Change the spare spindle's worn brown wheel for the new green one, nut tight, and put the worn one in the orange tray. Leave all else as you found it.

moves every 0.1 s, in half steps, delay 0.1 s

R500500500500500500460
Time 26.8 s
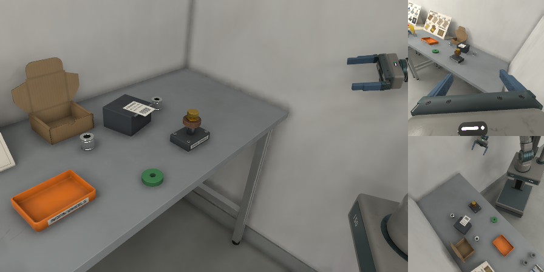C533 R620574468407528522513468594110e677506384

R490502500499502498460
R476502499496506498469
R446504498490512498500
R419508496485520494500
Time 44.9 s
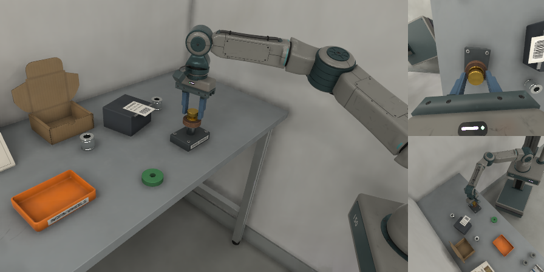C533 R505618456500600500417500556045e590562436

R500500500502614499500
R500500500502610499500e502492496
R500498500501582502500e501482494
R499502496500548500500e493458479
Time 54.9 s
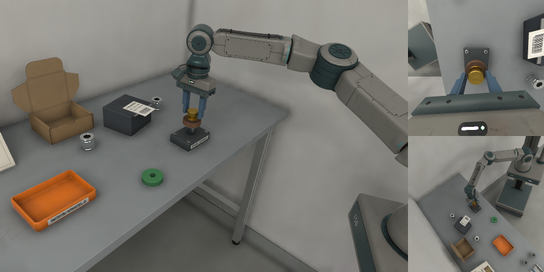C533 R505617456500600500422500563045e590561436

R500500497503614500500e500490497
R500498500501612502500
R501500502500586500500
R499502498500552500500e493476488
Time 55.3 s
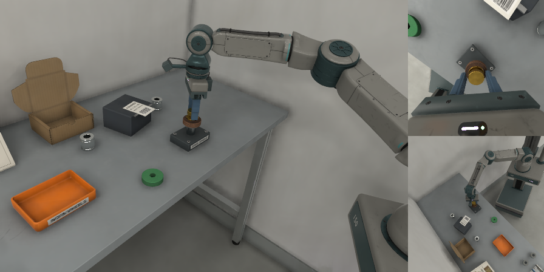C533 R505617456500600500489500599045e590558435

R499502496500530500500e486440467
R502500499500524500500e477420449
R503496503500526500500e471426443
R500498503500526500500e471446446
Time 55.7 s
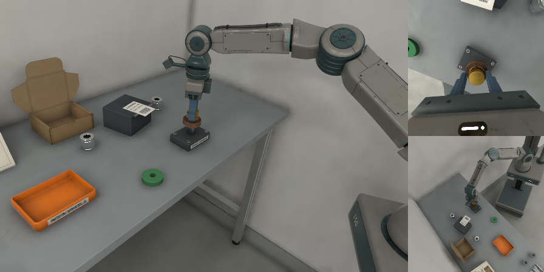C533 R505618456500600500512500599045e587548429

R500498503501526502500e470454447
R500498500503524500500e468464449
R500496500502524499500e469472450
R501498502500516500500
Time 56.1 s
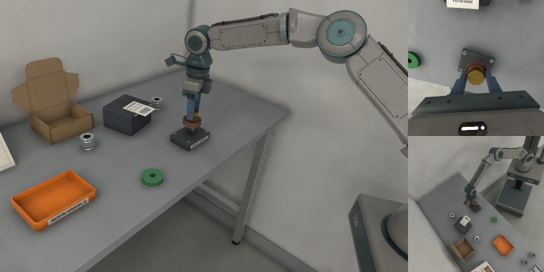C533 R505618456500600500528500596045e581539418

R501498502
hold
R500500500500500500460
R500500500500500500460
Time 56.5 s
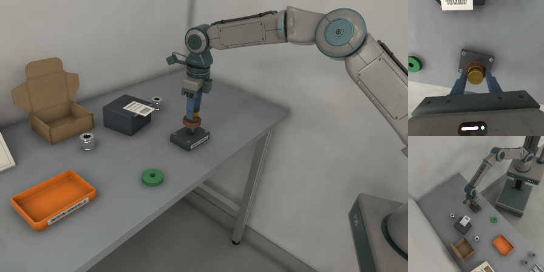C533 R505617456500600500535500594042e579537415

R501500502500500500490
R500500500500500500490
R500500500500494500490
R500500500500460500500
R500500500500418500500
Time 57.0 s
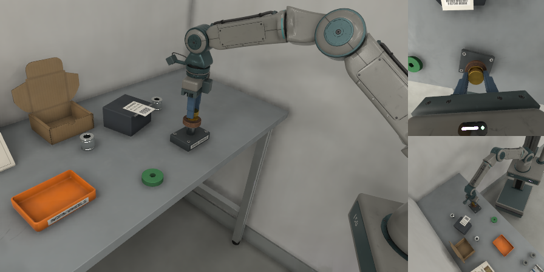C533 R505617456500600500533500594034e579537415

R500500500500392500500
R500500500500386500500
R500500500499386498500
R500500500499388498500
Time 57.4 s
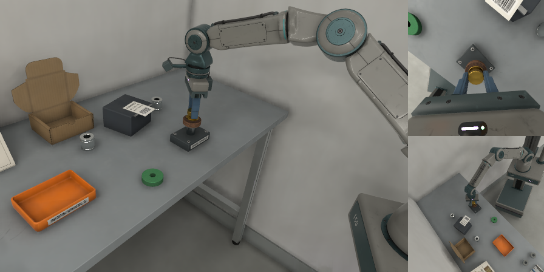C533 R505617456500600500468500595034e581537417

R500498500499388498500e512516521
R500498500497386500500
R500498500497386500500
R500498500499386498500
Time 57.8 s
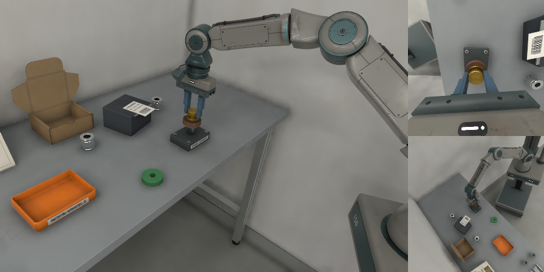C533 R505617456500600501415499553034e583540421

R500498500499386498500e508518519
R500498500499386498500
R500498500499386498500
R500498500499386498500
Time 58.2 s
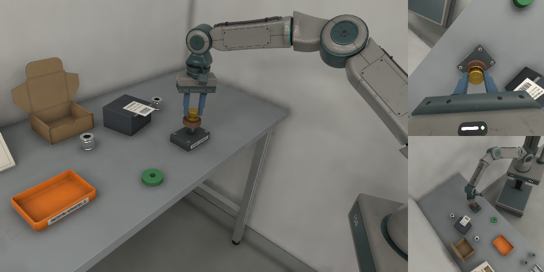C533 R505617456499600500406499466034e586542424

R500496500499386498500e506520516
R500496500499386498500
R500496500499386498500
R500496500499388498500
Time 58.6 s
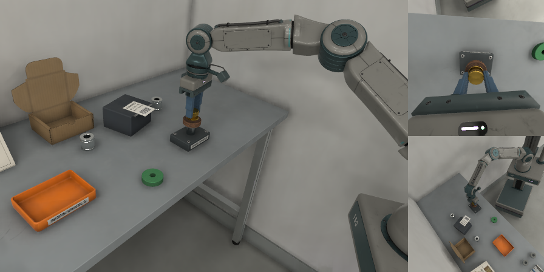C533 R505617456499600500459500409034e587546428

R500496500500388500500e506518513
R500496500500386500500
R500496500500386500500
R500496500500386500500e505516512
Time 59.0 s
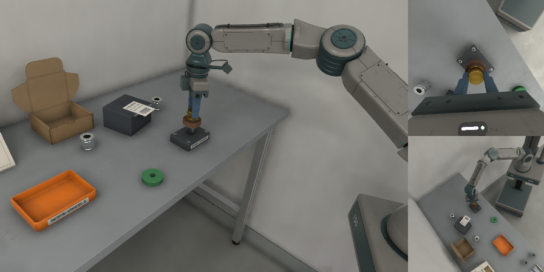C533 R505617456500600500537500407034e588549430

R500496500499386498500
R500494500499386498500
R500494500499386498500e502516509
R500494500497386500500
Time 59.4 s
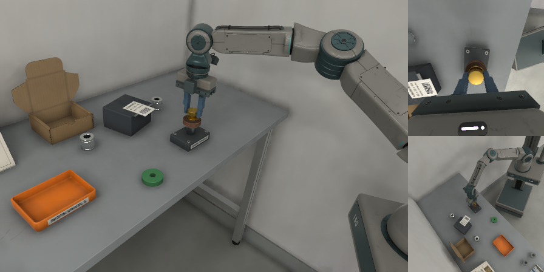C533 R505617456500600501592500462034e589552432

R500494500497386500500
R500494500499386498500e501516504
R500494500499386498500
R500494500499390498500
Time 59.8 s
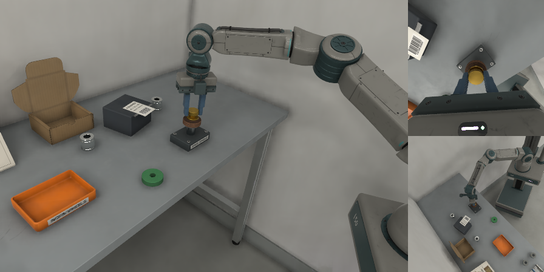C533 R505617456500600500592500540034e590555434

R500494500500418500500
R500494500500452500500
R500494500500474500500e498504501
R500494500500478500500
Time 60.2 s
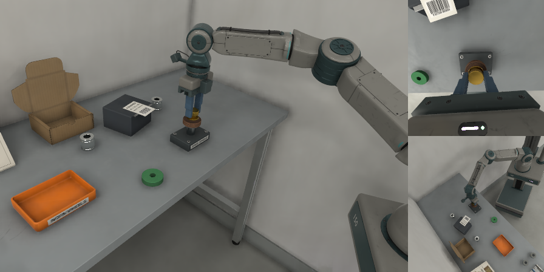C533 R505617456500600500554500584034e590557435

R500494500500478500500
R500494500500478500500
R500494500500478500500
R500494500500478500500
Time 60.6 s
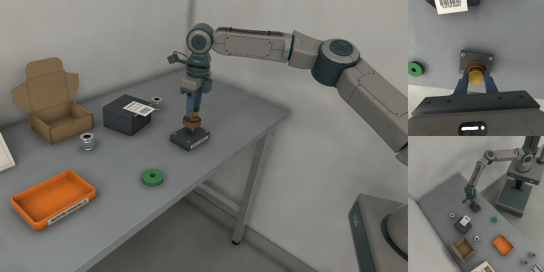C533 R505617456500600500542500591034e590558435

R498494494499476498500e496530508
R498494494499478498500e498578520
R499494498500486500500e495582519
R500494500
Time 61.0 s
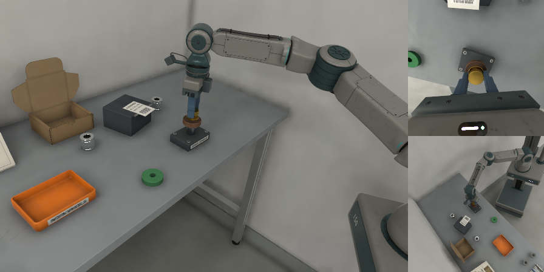C533 R505617456501600500525500597034e590565437

hold
hold
R502500499500500500500
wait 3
R500500500
hold
hold
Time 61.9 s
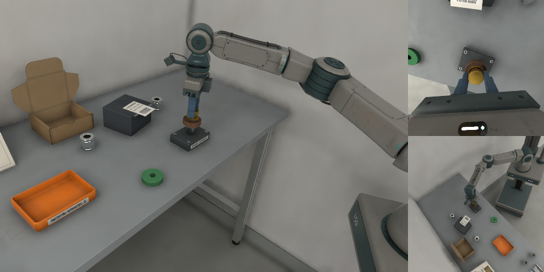C533 R505617456500600500523500597034e590570438

hold
R500500500500500500511
hold
hold
hold
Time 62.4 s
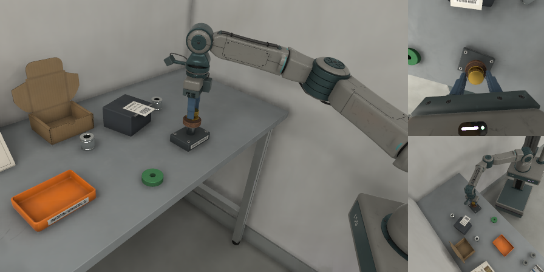C533 R505617456500600500523500597045e590570438

R500498500500502500500
R500498500500536500500
R499496498501578502500e503496500
R500496497501606502500
R502498499500614500500e503496500
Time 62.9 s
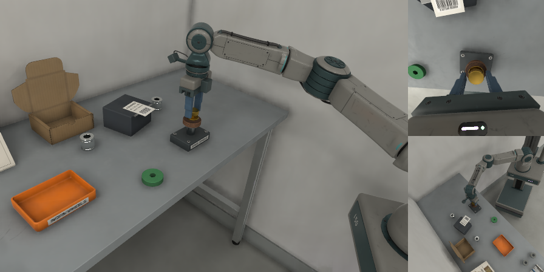C533 R505616456500600500555500584045e590570438

R501500502500614500500
R500502500500614500500e500498500
R500500500502614499500
R500498500502614499500e500496497
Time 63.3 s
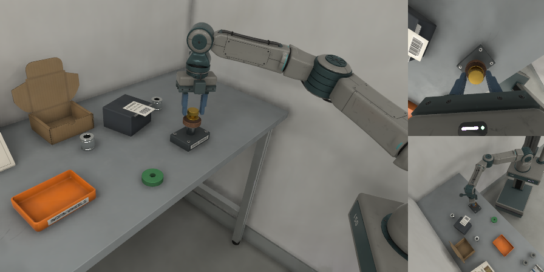C533 R505616456500600500598500519045e590569438

R500498500502614499500
R500502500500614500500e500496500
R500500500501614502500
R500502500501612502500e501496502
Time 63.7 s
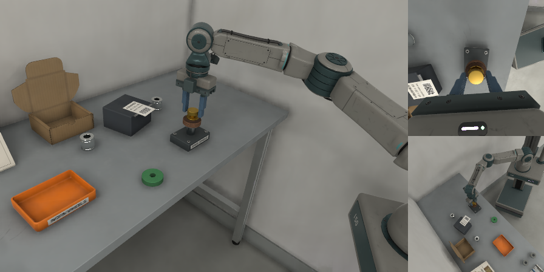C533 R505616456500600500582500442045e590567438

R500500500502612499500
R500502500500614500500e499494498
R500500500500614500500
R503500500500614500500e500496500
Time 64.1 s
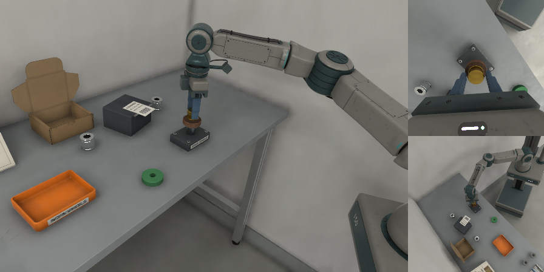C533 R505617456500600500526500403045e590566438

R500498500502614499500
R499500498502614499500e500496497
R500500500500614500500
R500502500500614500500
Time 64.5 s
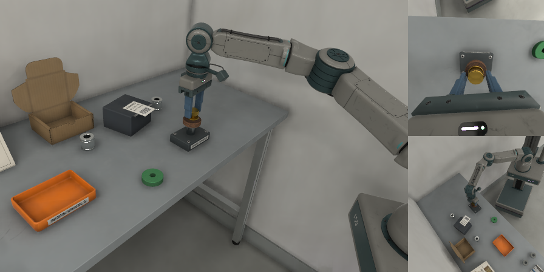C533 R505616456500600500440500420045e590564437

R500500500501614502500e502488499
R499498498503612500500
R500500500500612500500e503494497
R500500500500614500500
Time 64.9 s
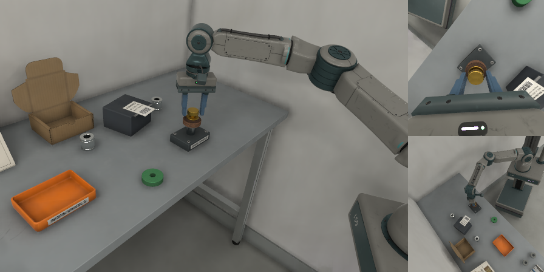C533 R505617456500600500401500487045e591562436

R500502500500614500500e500492497
R500500500502614499500
R500500500500614500500e500492497
R500500500501614502500
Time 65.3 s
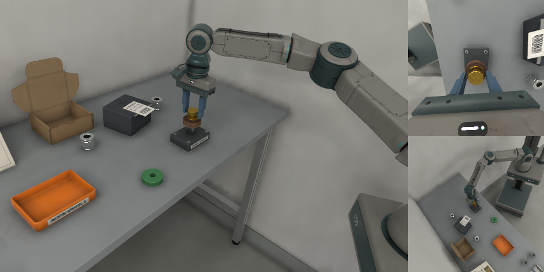C533 R505617456500600500416500554045e590560436

R502500499503614500500e503490497
R500500500502612499500
R499500498500586500500
R499502498500552500500e495476488
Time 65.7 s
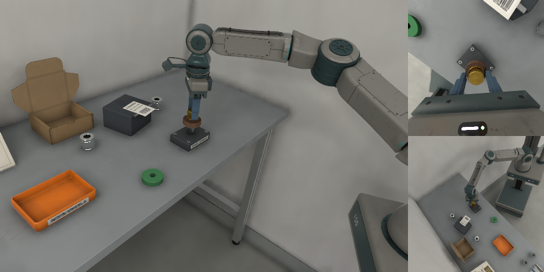C533 R505617456500600500489500599045e590557435

R500502497500530500500e486442467
R500500500500526500500e475422448
R501496502501526502500e471426443
R503496503500526500500e470444444
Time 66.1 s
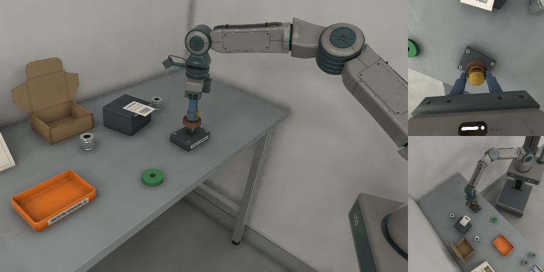C533 R505618456500600500513500599045e587548429

R501498502500526500500e468456446
R500498500502526499500e466466445
R500498500503524500500e469474453
R500496503501514502500
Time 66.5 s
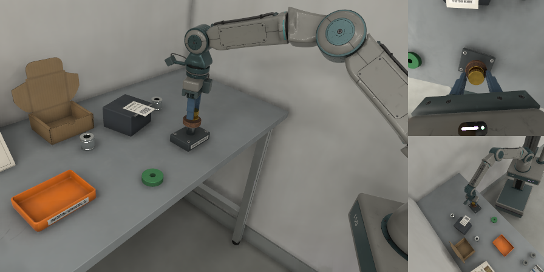C533 R505617456500600500529500596045e581538418

hold
hold
R500502500500500500460
R500500500500500500460
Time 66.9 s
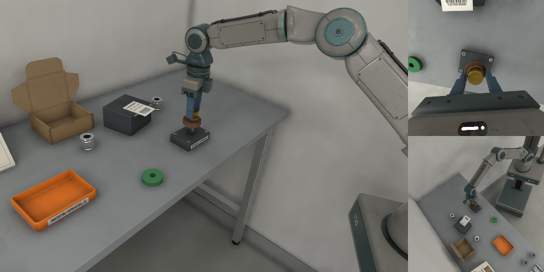C533 R505617456500600500535500594045e579536414

R500500500500500500464
hold
R501500502500486500500
R501500502500446500500
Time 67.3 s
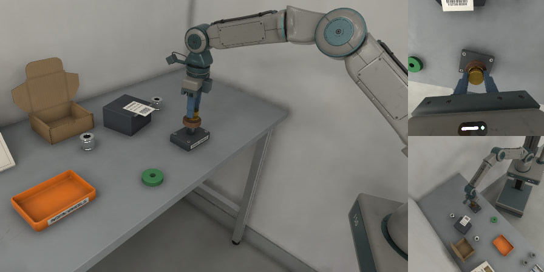C533 R505617456500600500534500594034e579536414

R501500502499408498500
R501500502499390498500
R501500502499388498500
R501498502499386498500e514512520
